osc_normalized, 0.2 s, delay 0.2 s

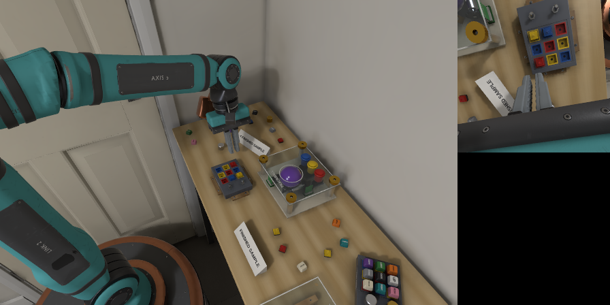R 530 19 62, -5 -23 -97, -97 22 0, 7. Camera 213 -483 632, 36 61 -70, 82 -57 -7

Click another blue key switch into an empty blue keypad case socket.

[0.220, 0.167, 0.005, 0.195, -0.048, -0.038, 0.84]
